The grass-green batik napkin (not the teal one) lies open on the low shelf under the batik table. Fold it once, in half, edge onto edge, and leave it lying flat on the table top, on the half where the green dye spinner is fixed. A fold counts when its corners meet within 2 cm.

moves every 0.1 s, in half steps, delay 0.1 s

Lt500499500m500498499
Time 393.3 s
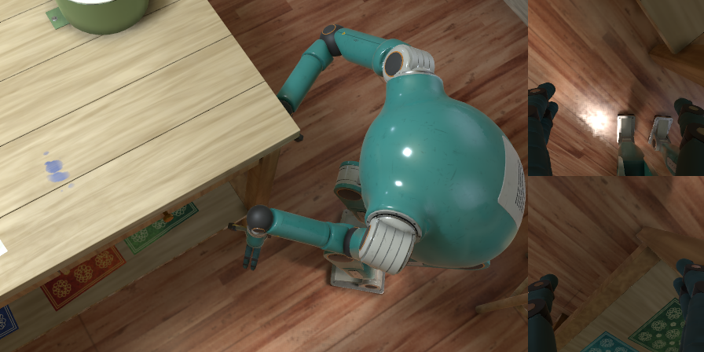C567 R540923449500600500478500402126t500425646i512574647m488574647e582862510 L525926371500600500522500597126t500575645i512426647m488426647e595892362

Lt500502498m500485493
Lt500500499m500481490
Lt500498500m500483490
Lt500496501m500491494
Lt500495501
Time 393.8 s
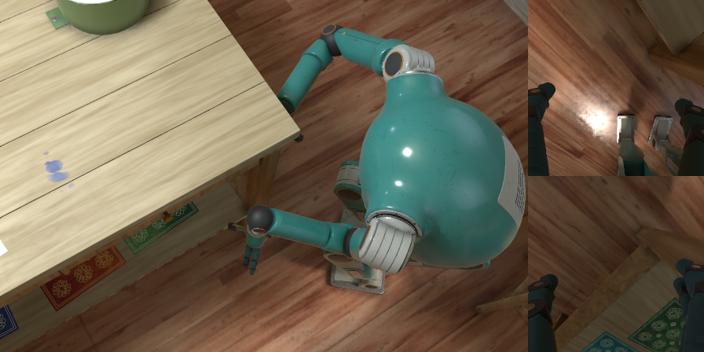C567 R540923449500600500478500402126t500425646i512574647m488574647e582862510 L525926371500600500522500597126t500575645i512426647m488410638e595892362

Lt500496501
Lt500497500
Lt500498500
hold
Lt500498500
Lt500498500
Lt500497500
Rt500501500i500499500m500499500 Lt500497500
R502500499t500509500i500491500m500491500 L498502501500502500500t500497500
R504500499t500512500i500488500m500488500 L494502500498506501500t500496500
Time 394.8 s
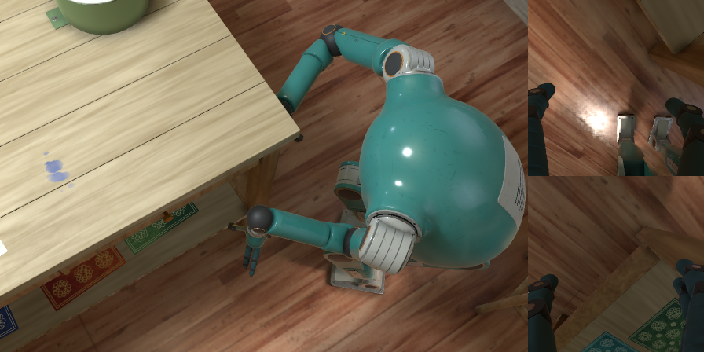C567 R540923449500600500478500402126t500426646i512573647m488573647e582862510 L525926371500600500523500597126t500565646i512426647m488406636e595892362

R510502499500502500500t500511500i500489500m500489500 L489506497496514501500t500496500
R516504497t500508499i500490499m500490499 L482510497496520499500t500496500
R522504496500504500500t500507500i500489500m500489500 L476514497494528500500t500495500
R526506496500504500500t500506500i500489500m500489500 L468516497492536500500t500495500
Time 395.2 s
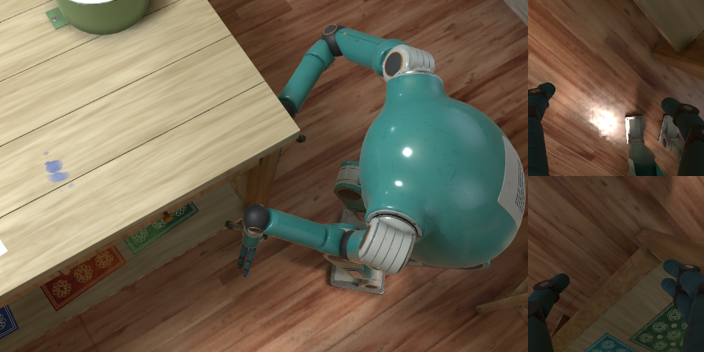C567 R543923448500600500477500403101t500440646i512558647m488558647e583863511 L522928371500600497534503594126t500560646i512426647m488406636e593892360

R530506495501506502500t500506500i500488500m500488500 L461520495490544501500t500495500
R534508494499506502500t500507500i500489500m500489500 L458522494487548500500t500495500
R536508494498506501500t500508500i500489500m500489500 L457524494487550500500t500495499
R538508493500506500500t500508500i500488500m500488500 L457524494490550501500t500495499
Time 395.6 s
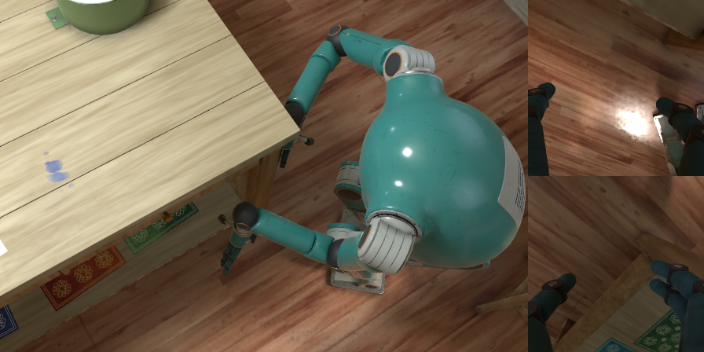C567 R549924447499600500473499404080t500447646i512544647m488544647e587864512 L514932369498599489563510577121t500553646i512426647m488406636e585893354

R536508494500506500500t500509500i500488500m500488500 L457524494490550501500t500495499
R538508493500504500500t500509500i500488500m500488500 L457524494488550501500t500494499
R536506494501504502500t500509500i500488500m500488500 L457522494487550500500t500496499
R538508493501506502500t500510500i500494500m500494500 L456522492487552500500
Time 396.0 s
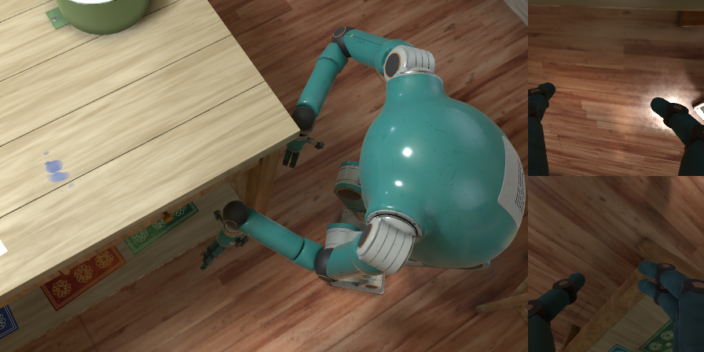C567 R557926446499600500469499405056t500458646i512531647m488531647e592866512 L504938368493598482586515548114t500547644i512426647m488406636e576893347

R536508494498508501500t500512500i500494500m500494500 L457524494490552501500
R535508492498508501500t500512500 L457524496490550501500
R529506492499512502500t500501499 L458518500488550501500t500501500
R525506486499516502500t500508498i500492498m500492498 L458514506488550501500
